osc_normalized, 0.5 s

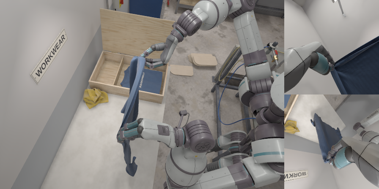R 698 -97 1547, 93 34 -15, -31 50 -81, 0, tips 23 55 150, 37 65 154, 7 66 153. L 688 294 1549, 76 19 -62, -60 -13 -79, 0, tips 21 -54 151, 29 -70 154, 5 -68 153. Base. Camera 626 497 2146, 5 -54 -84, -98 -19 6

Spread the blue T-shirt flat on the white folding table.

[-0.052, 0.003, -0.013, -0.007, -0.010, -0.001, 1.00, 0.000, 0.000, 0.000, 0.000, 0.000, 0.000, 0.000, 0.000, 0.000, 0.001, 0.012, -0.011, -0.003, 0.004, 0.011, 1.00, 0.000, 0.000, 0.000, 0.000, 0.000, 0.000, 0.000, 0.000, 0.000, 0.000, 0.000, 0.000]
